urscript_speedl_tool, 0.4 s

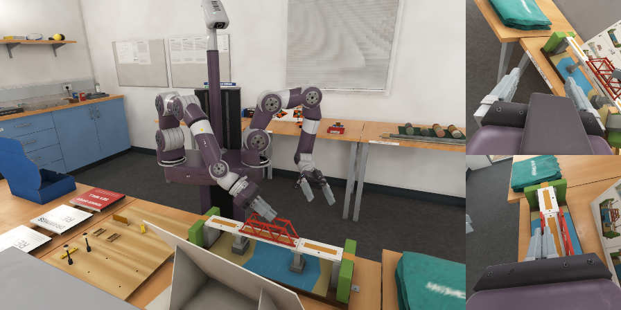R 107 498 775, 74 56 -38, -46 0 -89, 5. L 322 544 953, 12 41 -90, -89 -36 -28, 94. Base. Camera 651, -1 35 94, 100 3 0

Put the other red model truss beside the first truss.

speedl(in_tool([0.000, 0.000, 0.000, -0.01, 0.00, -0.02]), a=5) # right
rq_move(203) # right
speedl(in_tool([0.000, 0.000, 0.000, 0.00, 0.00, 0.00]), a=5) # left
rq_move(0) # left
set_base([0.000, 0.000, 0.000])
